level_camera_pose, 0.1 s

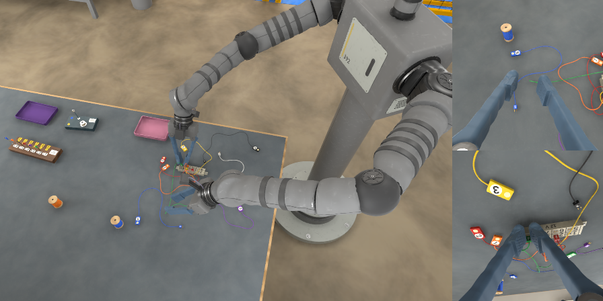R -178 992 603, -10 91 -41, 97 0 -23, 6. L -179 905 392, -74 66 11, 29 17 94, 30. Camera 1016, -1 84 55, 100 2 0
R456748401490591459597500477006 L455726348426566511529517594030

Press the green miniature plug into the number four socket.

R456749401490591459597500477006 L448735357428567521545521587030
